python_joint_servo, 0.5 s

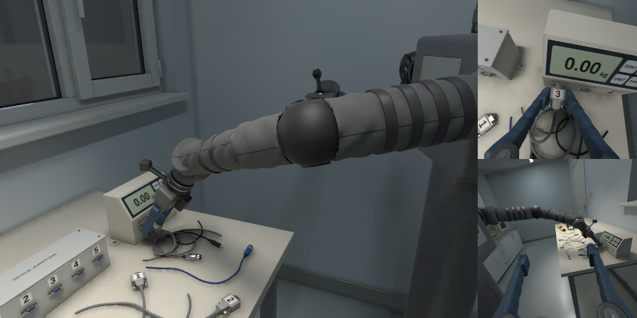R joints -16 39 33 131 -83 87 -75, 355 -243 1091, 32 94 -10, 94 -33 -3, 124. L joints 84 16 -109 62 -124 47 33, 772 69 849, 56 -17 -81, -29 -96 0, 30. Camera 437 782 1290, 13 -94 -33, -99 -13 -3
right.servo_j([-0.281, 0.675, 0.579, 2.289, -1.444, 1.517, -1.302])
right.gripper.move(0.124)
left.servo_j([1.467, 0.281, -1.905, 1.086, -2.158, 0.817, 0.577])
left.gripper.move(0.030)

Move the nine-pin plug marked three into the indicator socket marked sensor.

right.servo_j([-0.279, 0.676, 0.576, 2.285, -1.444, 1.517, -1.303])
left.servo_j([1.454, 0.248, -1.892, 1.013, -2.121, 0.805, 0.523])
left.gripper.move(0.000)
